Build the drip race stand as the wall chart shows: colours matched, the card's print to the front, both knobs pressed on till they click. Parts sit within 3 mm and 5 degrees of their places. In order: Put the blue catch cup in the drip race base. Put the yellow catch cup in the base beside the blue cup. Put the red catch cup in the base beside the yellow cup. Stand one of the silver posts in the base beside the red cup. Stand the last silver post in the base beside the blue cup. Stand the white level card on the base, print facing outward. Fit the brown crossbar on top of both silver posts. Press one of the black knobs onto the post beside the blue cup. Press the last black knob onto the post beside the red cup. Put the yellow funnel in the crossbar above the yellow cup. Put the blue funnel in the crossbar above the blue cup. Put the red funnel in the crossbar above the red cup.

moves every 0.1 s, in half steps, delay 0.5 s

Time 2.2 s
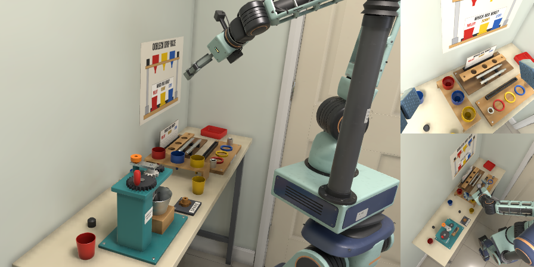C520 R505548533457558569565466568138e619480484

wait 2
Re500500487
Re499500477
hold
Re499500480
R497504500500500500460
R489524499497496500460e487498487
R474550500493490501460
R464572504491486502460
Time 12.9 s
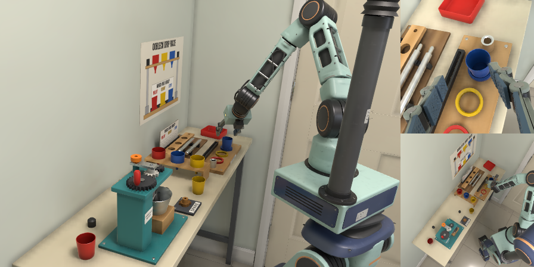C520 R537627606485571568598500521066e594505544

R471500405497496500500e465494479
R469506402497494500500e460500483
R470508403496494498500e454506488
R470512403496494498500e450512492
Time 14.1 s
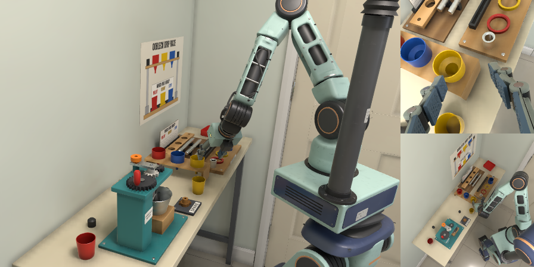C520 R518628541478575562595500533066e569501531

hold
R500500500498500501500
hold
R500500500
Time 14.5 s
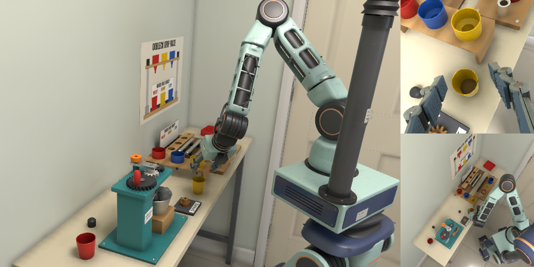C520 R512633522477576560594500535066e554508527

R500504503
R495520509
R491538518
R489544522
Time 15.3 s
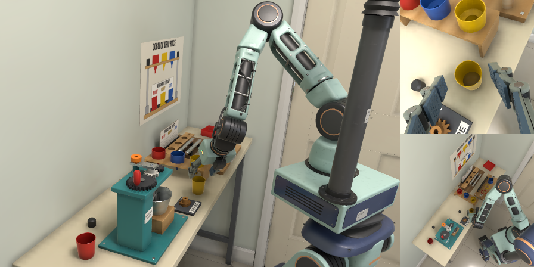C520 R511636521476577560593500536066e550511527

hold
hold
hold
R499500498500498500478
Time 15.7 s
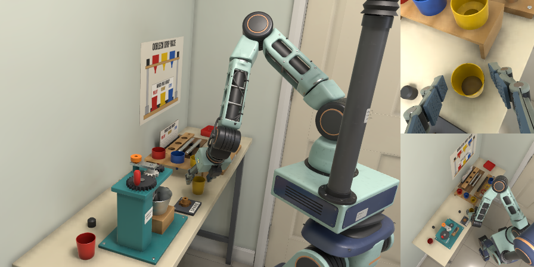C520 R509644526477577560594500535066e545519530

hold
hold
hold
hold
hold
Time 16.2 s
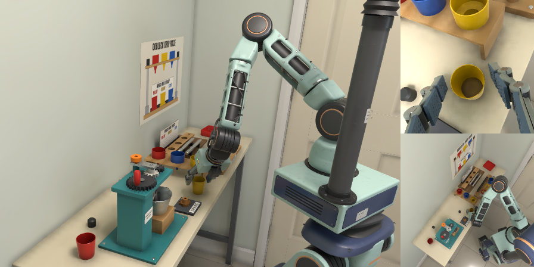C520 R509645526477577560594500535066e545519531

R500486500
R501460502e529466497
R504438507e552444494
R507426518500498500500e571428486
R510418528500494500500e590416478
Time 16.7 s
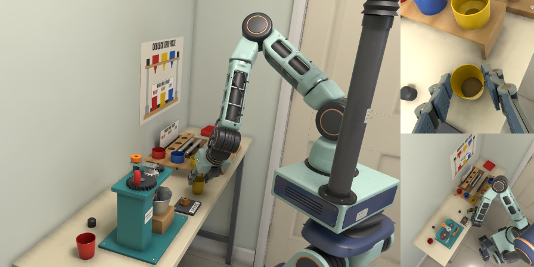C520 R509645526477577560593500536046e545519531

R512412540500490500500e609410465
R517424556500490500500e613420462
R524446576500488500500
R531472591500486500500
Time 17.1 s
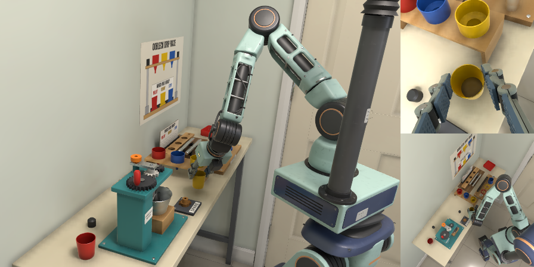C520 R509635527476577560593500536046e555508529

R533496600500488500500
R534514601500488500500
R533526600500488500500e547522554
R531532598501490502500
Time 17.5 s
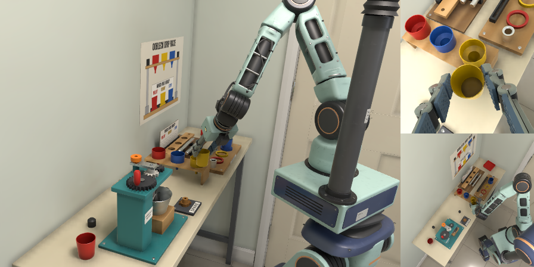C520 R512619535473577558591501542046e574494523

R531536598501490502500
R530536594500488500500
R532536596500490500500
R530536597501490502500
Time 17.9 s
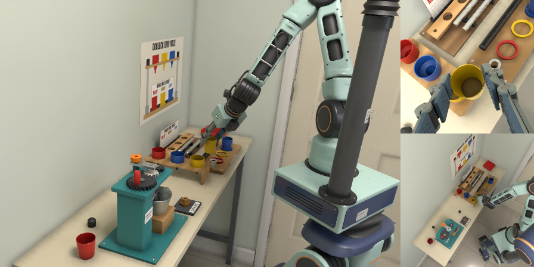C520 R519617557467577555586500551046e590489522

R530538597501490502500
R528532585500490500500e554554547
R524526571500492500500e557552541
R514514545501496502500e539538525
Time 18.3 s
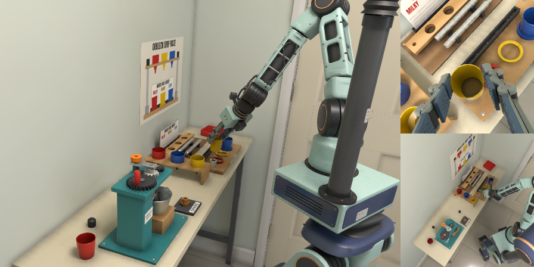C520 R527625581462577551581500559046e602499539

R505506519e519520510
hold
hold
R500500500
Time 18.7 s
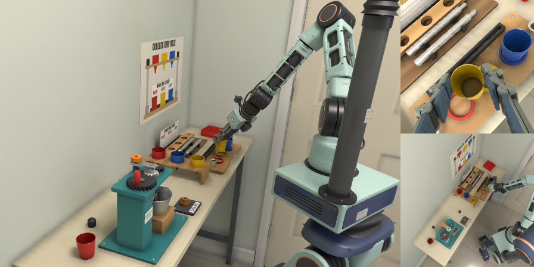C520 R533632599459577548576500565046e611508548

R501506502502500499500
R503514503503498500500e517522514
R501520502e528534521
R503524500e523536522
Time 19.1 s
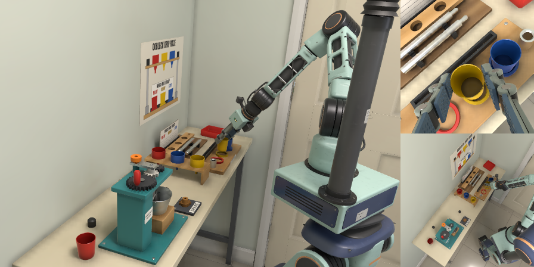C520 R534634605457577548575501566046e616513551

R500522500
R500514500
R500508500
hold
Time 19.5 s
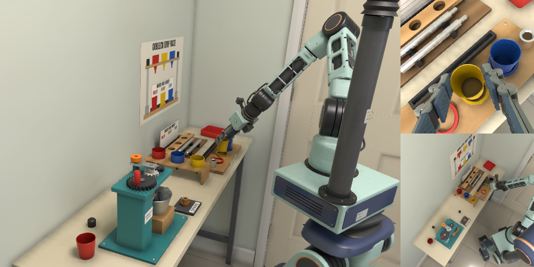C520 R535636605457576548575500566046e618515552

hold
hold
R500500500500500500512
hold
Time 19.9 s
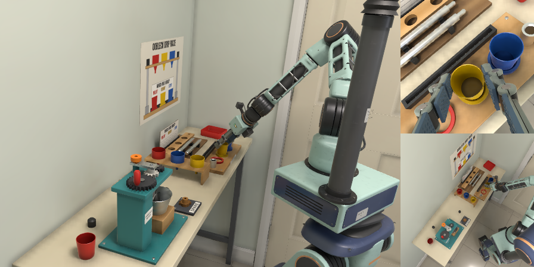C520 R535640605457576549575500567046e621521556

hold
hold
hold
hold
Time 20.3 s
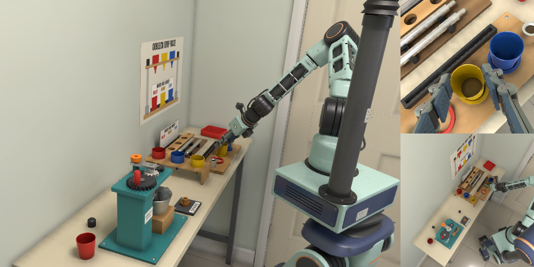C520 R535640605457576549575500567046e621521556

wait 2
R505476493
R507452484500498500500
R487446469500488500500
R459454456500478500500
R436466447500470500500e485480484
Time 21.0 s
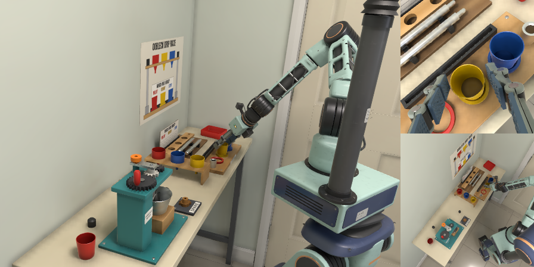C520 R535641605457576549575500567058e621521556

R422474442500464500500e478490495
R416480442500462500500
R415484440500462500500
R421486435500464500500
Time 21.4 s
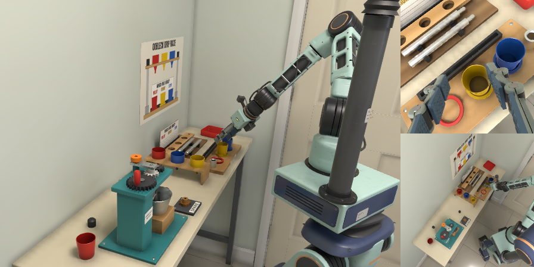C520 R532630599453576545569500573058e619511549

R427488433500464500500
R430490430500462500500
R430492428498462501500
R435494424498464501500
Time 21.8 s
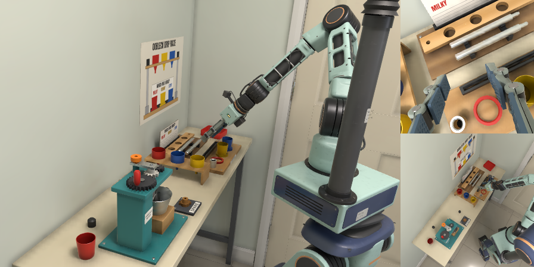C520 R514625586443576531546499589058e612508548

R438496421500464500500
R440498417500464500500
R442498416501462502500e448502493
R444500416498464501500e443500487
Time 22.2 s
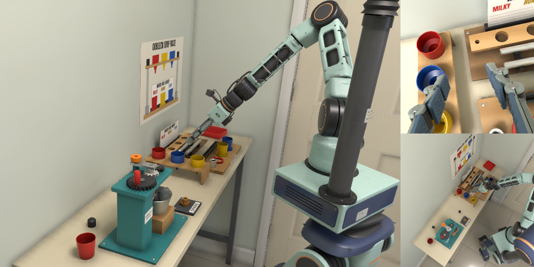C520 R500623573437576516523499597058e604506547

R444498416498464501500e439500483
R446500415500464500500e436502482
R447500417500464500500
R448500414500464500500
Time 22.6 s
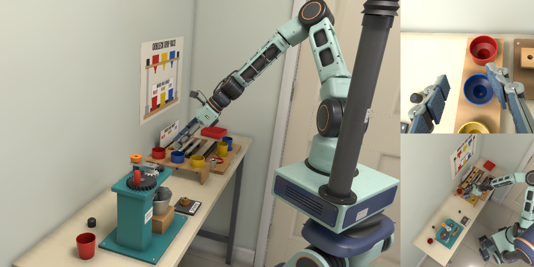C520 R485623552436576496492499600058e590506545

R445500413500464500500e429506470
R443500412500462500500e423508460
R446500415500464500500e427512459
R447500417500464500500e430516459
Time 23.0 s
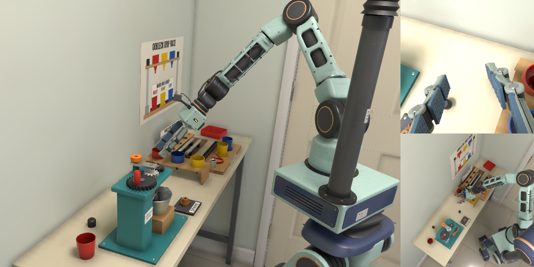C520 R473623533439576478465499593058e576506541

R448500414500464500500e429520457
R450502414500466500500e432522455
R456504415500464500500e434528454
R459508412500464500500e434532451
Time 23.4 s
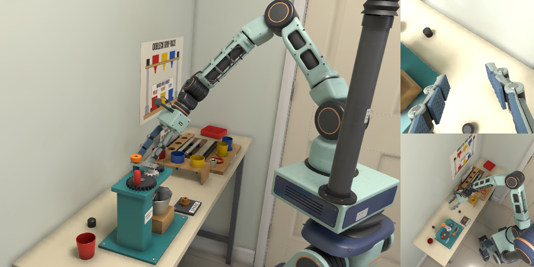C520 R461623514448576462440499580058e560508533

R461510411498464501500e439536447
R465512407500464503500e438540440
R472516409501466502500e445540442
R475518407500464500500e445548439
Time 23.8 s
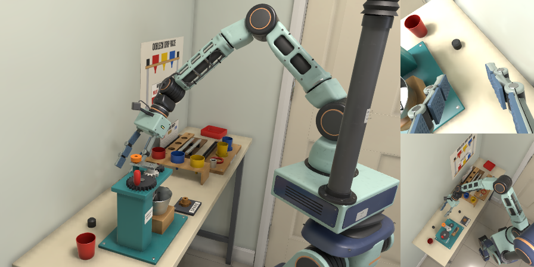C520 R451623497459577450422500563058e548512526

R479522408500464500500e448554439
R483524403500464500500e453558433
R488524406498466501500e459560430
R492522421498472501500e468554439
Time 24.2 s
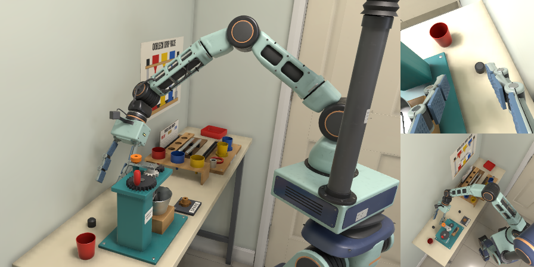C520 R442626475477577440406500535058e531522510

R496516444500478500500
R499508470
hold
R500498500498500501500
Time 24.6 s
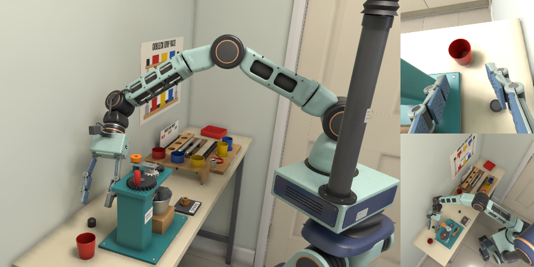C520 R439630456493577436401500511058e522532500

R498498501
hold
R499504498500500500508
R499522483
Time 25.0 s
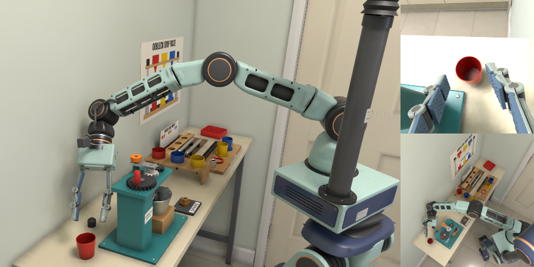C520 R438633446502577436400500498058e517542490

R497540468
R498544466500502500500
R500540472
R502530480
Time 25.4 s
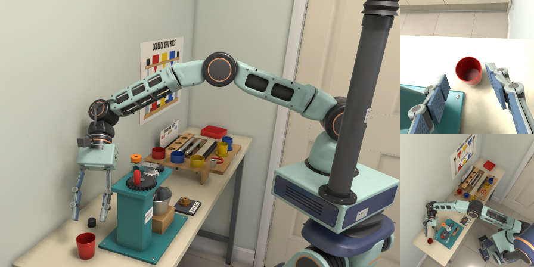C520 R438633446501576435400500498059e516542490

R501520489
R501508494
hold
hold
